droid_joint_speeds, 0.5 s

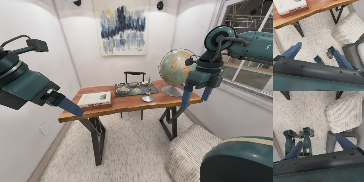R joints 22 113 5 123 -56 100 -148, 278 -371 1011, 0 0 -100, 0 -100 0, 110. L joints 139 39 -105 116 -60 66 26, 389 58 1050, 30 -34 -89, -75 -66 0, 110. Torso joints 255. Base. Head -26 28. Camera 112 -39 1211, 80 -38 -47, -43 -90 0

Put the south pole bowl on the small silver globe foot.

[-0.01, 0.00, 0.00, 0.00, 0.00, 0.00, 0.00, 0.00, 0.00, 0.00, 0.00, 0.00, 0.00, 0.00, 0.00, 0.00, 0.000, 0.081, 0.017, -0.181, 0.00, 0.00]
